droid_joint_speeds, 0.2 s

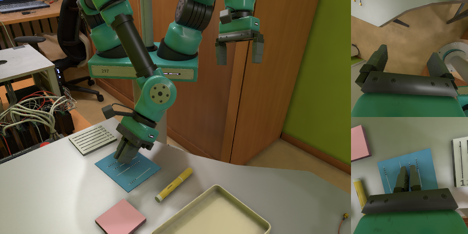R joints -28 68 93 -84 56 -41, 712 57 28, 48 -45 -76, -68 -73 0, 8. L joints 16 13 119 139 -21 -22, 517 345 224, 44 6 -90, -53 -79 -31, 94. Camera 1220 231 504, -83 -6 -56, -8 100 1

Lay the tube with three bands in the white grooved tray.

[0.02, 0.03, 0.00, -0.03, -0.01, 0.03, 0.91, 0.00, 0.00, 0.00, 0.00, 0.00, 0.00, 0.00]
